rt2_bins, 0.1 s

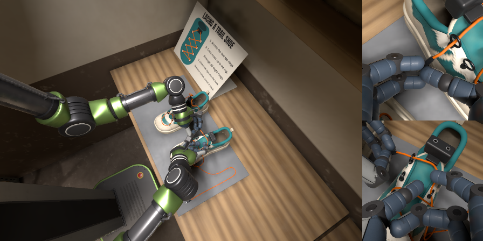R 515 1 133, 76 21 -62, 46 -85 27, 0, tips 0 -7 144, 12 17 146, -12 -21 97. L 557 75 94, 44 -40 -81, -69 -73 -1, 0, tips 0 6 128, 12 -7 131, -12 -3 129. Base. Camera 361 -136 800, 19 37 -91, 89 -45 0

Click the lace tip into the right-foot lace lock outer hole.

0 129 127 129 128 128 128 255 128 128 128 128 128 128 128 128 128 128 130 130 137 118 133 255 128 128 128 128 129 127 128 128 128 128 128 128
